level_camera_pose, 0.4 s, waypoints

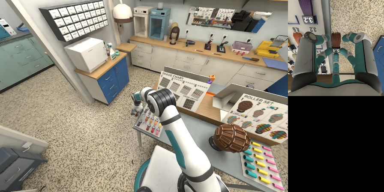R -59 861 502, 0 100 -1, -18 1 98, 39, tips 0 -41 147, 38 -13 146, 12 13 143, -14 20 147, -16 -7 143. Base. Head 25 50. Camera 903, 0 77 64, 100 0 0
R485715375500600499482501598039t500500500i500500500m500500500r500500500l500500500 B500500500 E500500

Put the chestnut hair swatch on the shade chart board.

R491712373500600499482501598024m490491493l511507493
